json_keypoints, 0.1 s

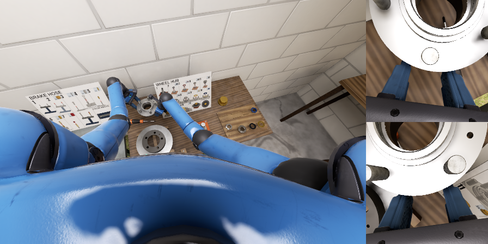R 501 222 126, 9 39 -92, 97 -25 -1, 45. L 541 376 130, -10 -40 -91, -97 25 0, 45. Base. Camera 94 9 917, 40 3 -92, 8 -100 0
{"right": {"points": [490.1, 175.4, 235.8, 469.6, 230.3, 126.1, 532.6, 213.9, 125.5]}, "left": {"points": [553.6, 423.7, 239.2, 509.8, 383.9, 129.9, 572.5, 367.8, 129.8]}, "base": [0.0, 0.0, 0.000]}

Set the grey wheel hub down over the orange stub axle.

{"right": {"points": [482.1, 145.0, 254.9, 463.2, 201.7, 145.9, 525.8, 186.0, 146.0]}, "left": {"points": [542.9, 384.2, 253.8, 499.1, 343.0, 145.0, 561.5, 326.9, 145.1]}, "base": [-0.1, -0.2, 0.000]}
